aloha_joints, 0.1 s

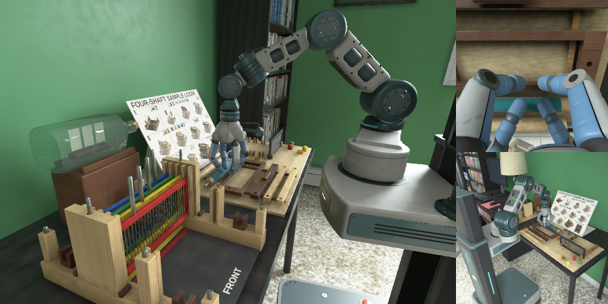R joints 107 -116 41 87 0 51 -27, 454 -89 56, 0 0 -100, 81 59 0, 31, tips 0 -25 158, 24 0 158, 0 25 157, -25 0 158. Torso joints 502. Base. Camera 268 679 388, 23 -92 -33, -97 -25 2
[1.860, -2.018, 0.719, 1.524, 0.002, 0.897, -0.470, 0.19, 0.000, -0.025, 0.158, 0.024, 0.000, 0.158, 0.000, 0.025, 0.157, -0.025, 0.000, 0.158, 0.502, 0.000, 0.000, 0.000]

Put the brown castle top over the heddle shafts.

[1.861, -2.021, 0.728, 1.532, 0.002, 0.880, -0.468, 0.19, 0.000, -0.024, 0.158, 0.024, 0.000, 0.158, 0.000, 0.024, 0.157, -0.025, 0.000, 0.158, 0.502, 0.000, 0.000, 0.000]
